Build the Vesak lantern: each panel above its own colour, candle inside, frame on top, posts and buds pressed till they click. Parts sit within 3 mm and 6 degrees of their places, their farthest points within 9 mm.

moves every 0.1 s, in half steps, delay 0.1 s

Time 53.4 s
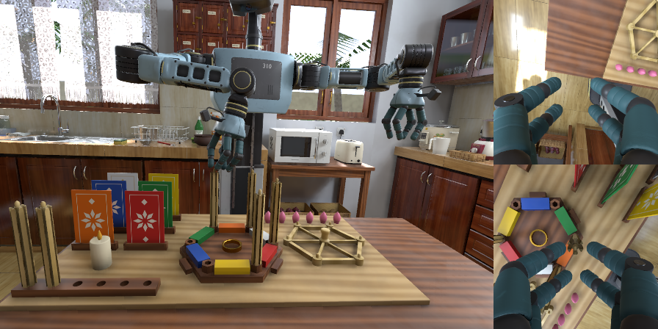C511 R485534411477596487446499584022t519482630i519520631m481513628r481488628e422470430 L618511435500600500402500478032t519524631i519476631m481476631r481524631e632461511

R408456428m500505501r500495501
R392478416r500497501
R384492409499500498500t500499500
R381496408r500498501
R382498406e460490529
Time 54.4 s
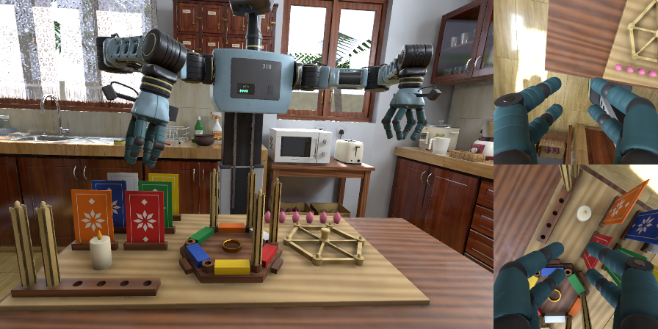C511 R445525377478597488446499584025t519479631i519520631m481520631r481479631e405463440 L618511435500600500402500478032t519524631i519476631m481476631r481524631e632461511

R383502407496500501500
R388508411
R407536427
R431568446
R460592469
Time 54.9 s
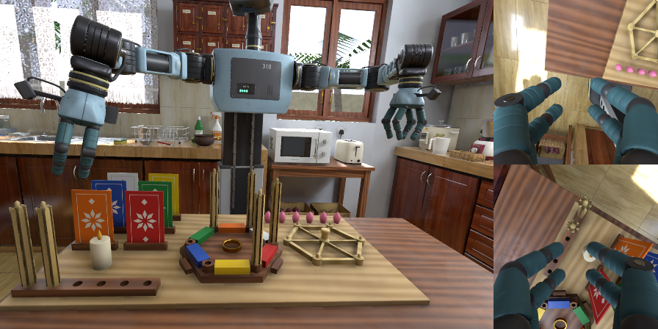C511 R421528357479597487446499584025t519479631i519520631m481520631r481479631e408464438 L618511435500600500402500478032t519524631i519476631m481476631r481524631e632461511

R482600489
R494588499
R500570503
R502542503
hold
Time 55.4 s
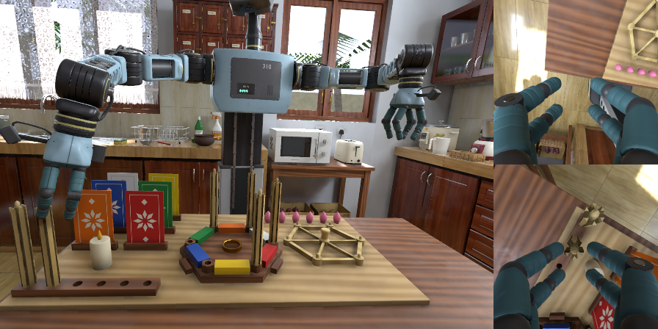C511 R418544354478597486446500584025t519479631i519520631m481520631r481479631e414472435 L618511435500600500402500478032t519524631i519476631m481476631r481524631e632461511

R500508503
hold
hold
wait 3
R502498503
hold
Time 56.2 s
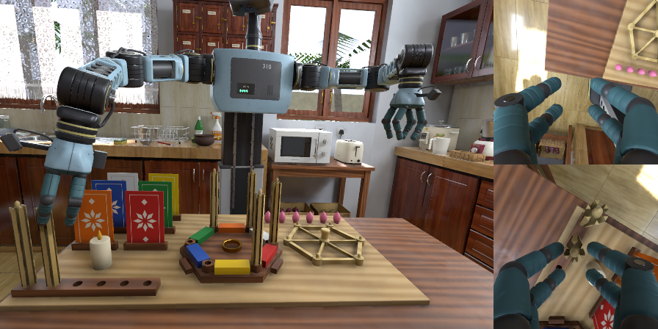C511 R418547354478597486446500584025t519479631i519520631m481520631r481479631e414473435 L618511435500600500402500478032t519524631i519476631m481476631r481524631e632461511

hold
hold
Rt500505501i500495500m500496501r500505500
Rt500509501
Rt500505500i500495500m500496500r500506500
Rt500501500i500499500m500495500r500506500
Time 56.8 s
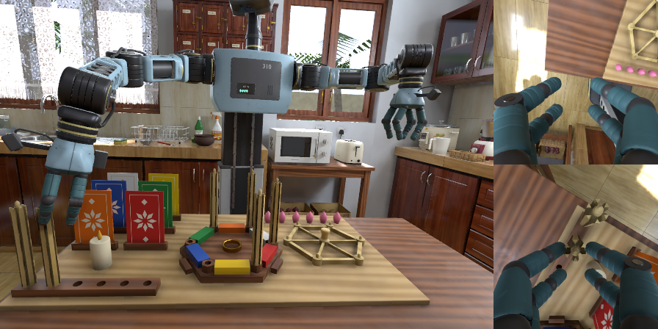C511 R418547354478597486446500584019t519483632i519518631m481518631r481482631e414473435 L618511435500600500402500478032t519524631i519476631m481476631r481524631e632461511

Rt500503499i500498499m500498499r500501499
R500500503t500509497i500491497m500492497r500507497
Rt500513495i500483494m500486494r500513494
R500496503t500515494i500478491m500483492r500517492
R501482504m500487494r500513494
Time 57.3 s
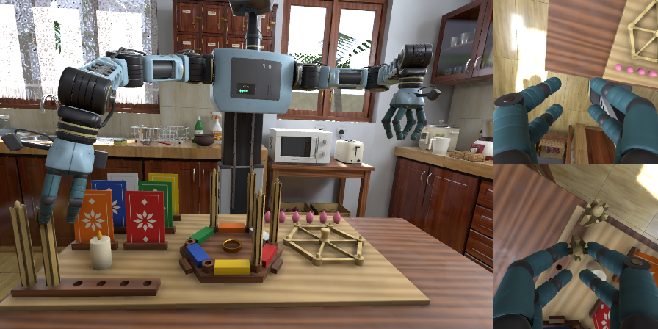C511 R418547354478597486446500584016t519486631i519518631m481510629r481490629e414473435 L618511435500600500402500478032t519524631i519476631m481476631r481524631e632461511

R500462503
R500434503
R502410503
R522394506
R543394511
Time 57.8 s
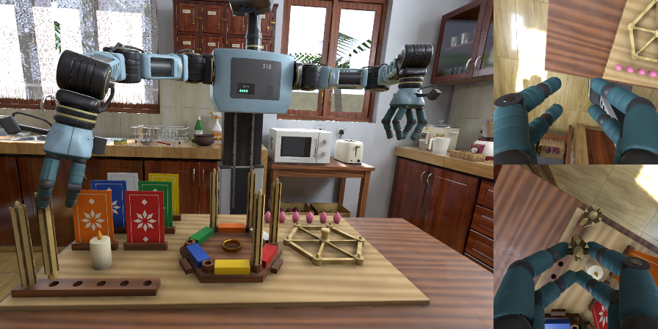C511 R418538354478597486446500584015t519487631i519518631m481506627r481494627e412469436 L618511435500600500402500478032t519524631i519476631m481476631r481524631e632461511

R580420518
R611450523503500500500
R635478526
R644492528
R647498529
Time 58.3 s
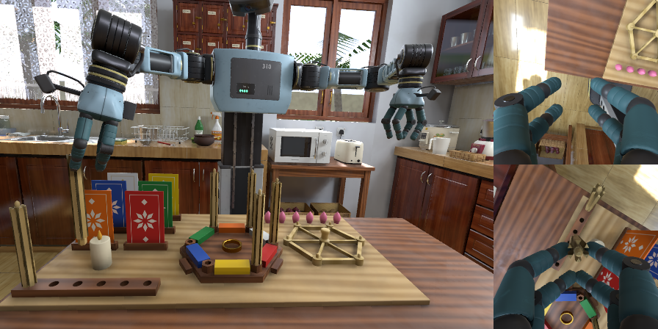C511 R434524358478597486446500584015t519487631i519518631m481506627r481494627e413464434 L618511435500600500402500478032t519524631i519476631m481476631r481524631e632461511

R647500532e565496467
R646500530
R646500530500500500500
R646500530
R641504531501500502500
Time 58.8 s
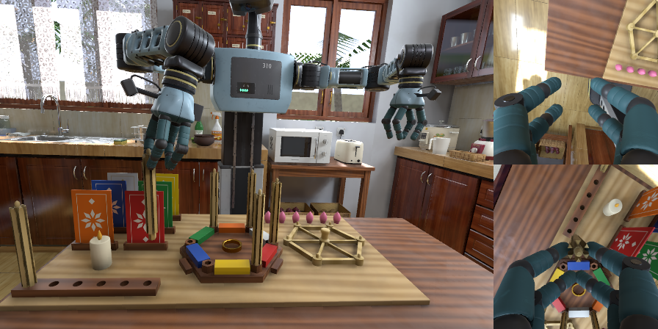C511 R464524363478597486446499584015t519487631i519518631m481506627r481494627e426464428 L618511435500600500402500478032t519524631i519476631m481476631r481524631e632461511

R618526526
R589550520
R551564512
R523564508
R505544504
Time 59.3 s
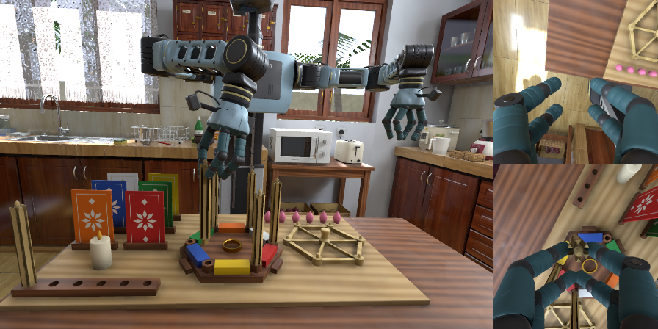C511 R486530368476596487446498584015t519487631i519518631m481506627r481494627e442467425 L618512435500600500402500478032t519524631i519476631m481476631r481524631e632461511

R498524504
hold
hold
hold
hold
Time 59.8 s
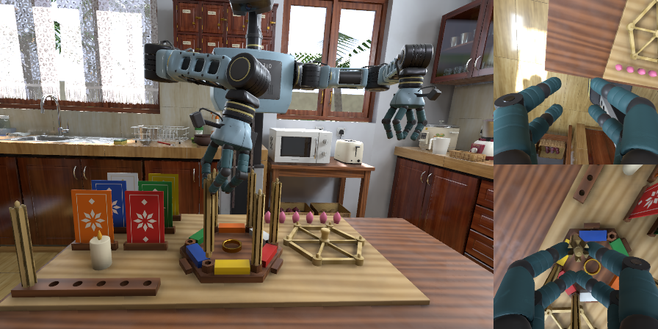C511 R487536368477596487446498584015t519487631i519518631m481506627r481494627e443470425 L618511435500600500402500478032t519524631i519476631m481476631r481524631e632461511

hold
R496498501
hold
R496498501t500512495i500478490
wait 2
R497504500
R498508497503500500500
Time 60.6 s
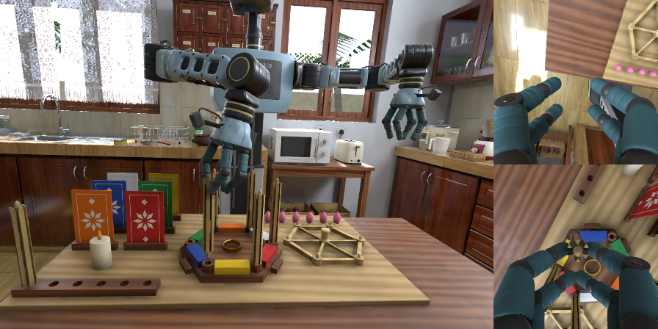C511 R487536368477596487446498584015t519486631i519518631m481506627r481494627e443470425 L618511435500600500402500478032t519524631i519476631m481476631r481524631e632461511

R498512497
R499514498
R497518500
R498522501
R497524502
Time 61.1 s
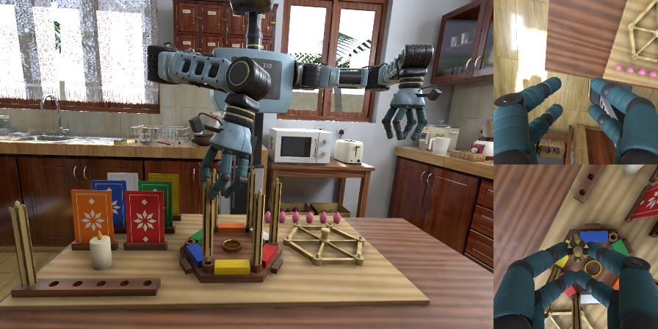C511 R487538367477597488446497584015t519486631i519517631m481506627r481494627e445471425 L618511435500600500402500478032t519524631i519476631m481476631r481524631e632461511

R497522502
R497516502
hold
hold
hold
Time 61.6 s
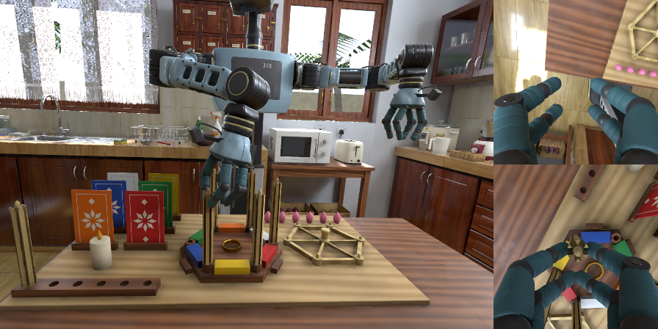C511 R487542367477597488446497584015t519486631i519518631m481506627r481494627e446473425 L618511435500600500402500478032t519524631i519476631m481476631r481524631e632461511

R497508502t500515494i500473487m500487493r500513493
R497516502t500523488i500463477m500476485r500524485
R497524502t500526486i500459473m500473481r500527481
R497528502
R496528501t500526486m500473480r500527480
Rt500528484r500528479
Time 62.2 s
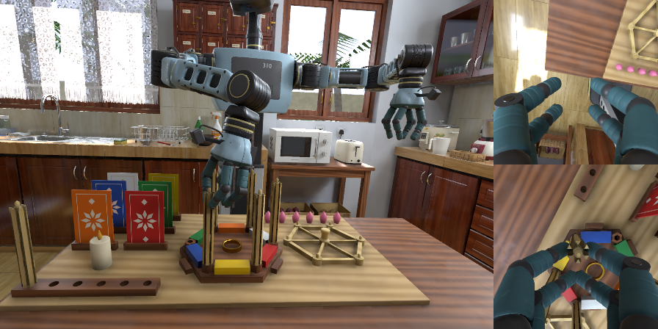C511 R487543367476596488446497584013t519487630i519517631m481505627r481495627e446473426 L618511436500600500402500478032t519524631i519476631m481476631r481524631e632461511

Ri500459473m500472479
Rt500528483i500458471m500471478r500529478
Rt499528483i500456470m500470477r500530477
Rt499529482i500455468m500469475r500531475
R495516504t500515493i500474488m500483489r500518489
R495510504t501500500i500499500m500501500r500499500
R495502504t500498500i500502500m500502500r500498500
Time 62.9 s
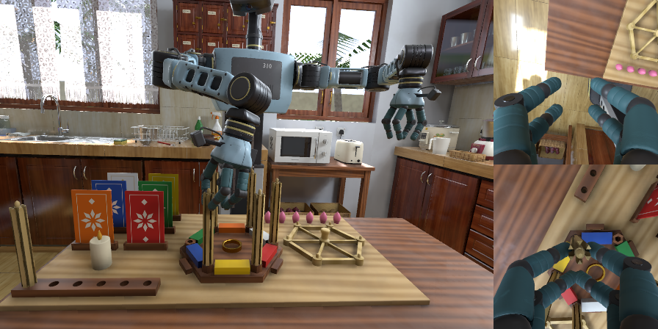C511 R487544367475596487446497584013t519488629i519518631m481505627r481495627e447474426 L618511436500600500402500478032t519524631i519476631m481476631r481524631e632461510

R497496502t500496500i500504500m500504500r500496500
R497480502t500496500i500504500m500504500r500496500
R497466502t500497500
R496446505i500501500m500505501r500495501
R498422504t499498501i500498500m500507502r500493502
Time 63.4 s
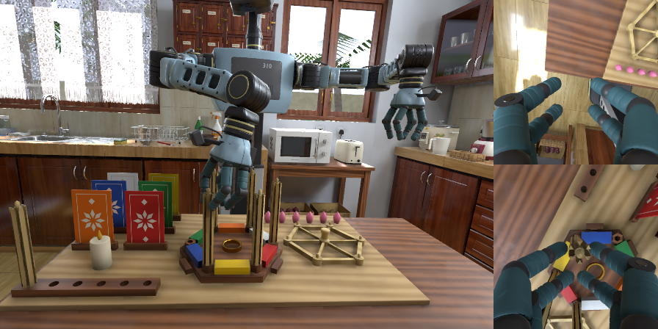C511 R487544367476596488446497584023t519484630i519522631m481509627r481491627e446473425 L618511435500600500402500478032t519524631i519476631m481476631r481524631e632461511

R482410499t499497501m500508503r500492503
R454412494m500507503r500493503
R417432488t500498501m500505502r500495502
R385460485m500504501
R365482484r500498500
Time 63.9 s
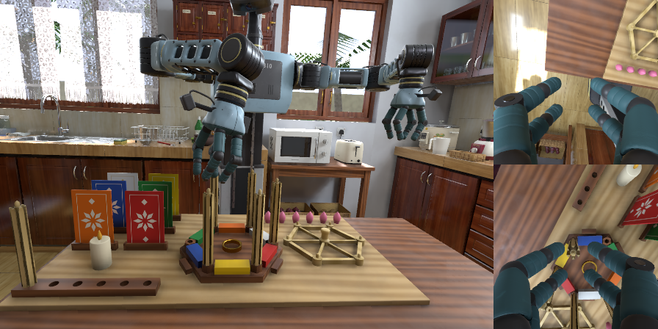C511 R484528366477596488446497584025t518480631i519521631m481518630r481482631e439466425 L618512435500600500402500478032t519524631i519476631m481476631r481524631e632461511

R355494482499502498500
R355498482
R355500482
R355500482497500500500
R355498482
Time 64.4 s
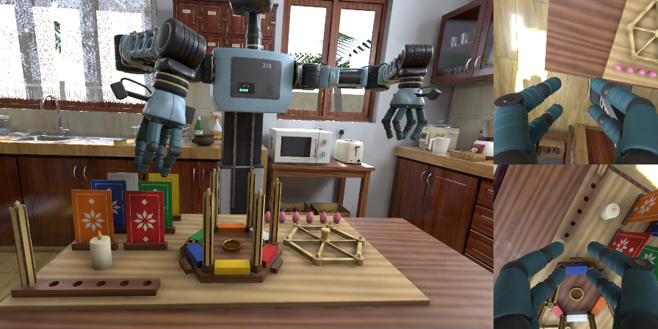C511 R457525362478597488446498584025t519479631i519521631m481521631r481480631e421465430 L618511435500600500402500478032t519524631i519476631m481476631r481524631e632461511

R355498482
R355498482
R355502482
R358506482497500500500
R375526485
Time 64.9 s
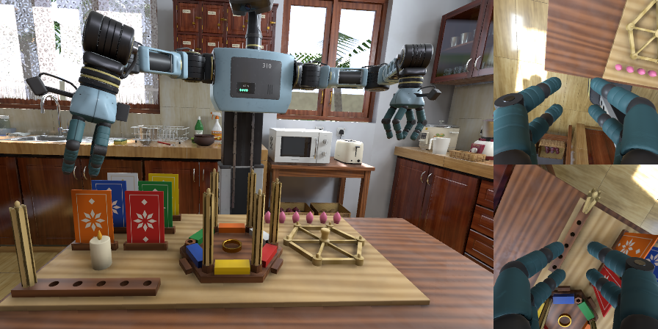C511 R425525357478597487446499584025t519479631i519521631m481521631r481479631e411464436 L618511435500600500402500478032t519524631i519476631m481476631r481524631e632461511

R406556489
R444582494
R474596499
R491590501
R500574503
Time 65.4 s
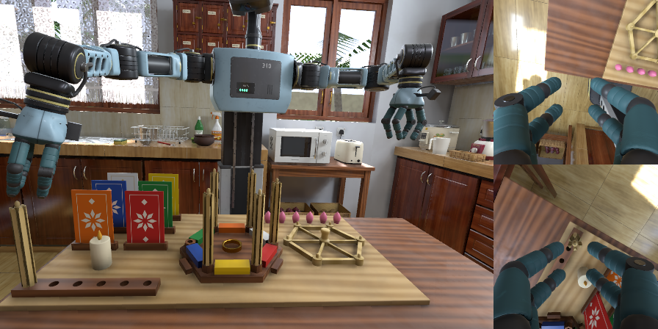C511 R407536354479597486446500584025t519479631i519521631m481521631r481479631e410469437 L618511435500600500402500478032t519524631i519476631m481476631r481524631e632461511

R502550503
R501526504
hold
R500502503
hold
